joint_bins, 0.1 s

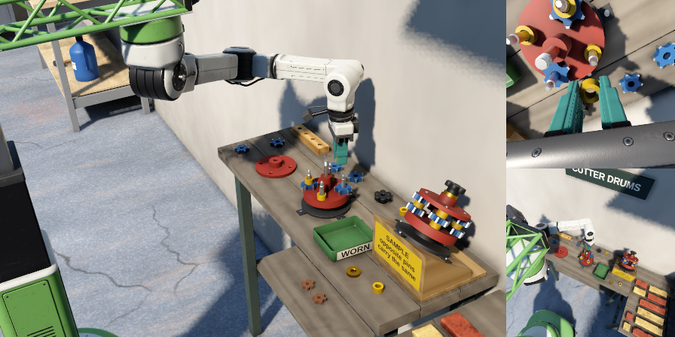R joints -40 73 89 98 -73 -93 -37, 781 -90 129, 0 0 -100, 34 94 0, 24. Torso joints 512. Base. Camera -23 -1310 990, 34 78 -52, 90 -44 -7

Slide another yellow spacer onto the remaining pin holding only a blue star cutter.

134 128 128 130 128 127 121 35 128 128 128 128
